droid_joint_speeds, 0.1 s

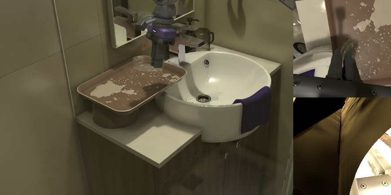R joints -33 19 9 89 -18 86 45, 363 7 416, 0 0 -100, 0 -100 0, 94. L joints 51 32 -11 66 -19 62 -114, 269 694 199, -14 17 -98, 88 47 -4, 9. Torso joints 246. Camera -838 762 761, 85 -2 -53, -6 -100 -5

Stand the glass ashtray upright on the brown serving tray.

[0.00, -0.01, 0.00, 0.01, 0.00, 0.00, 0.00, 0.00, 0.63, 0.53, 0.39, -1.02, 0.70, 0.32, -0.64, 1.00, 0.000]
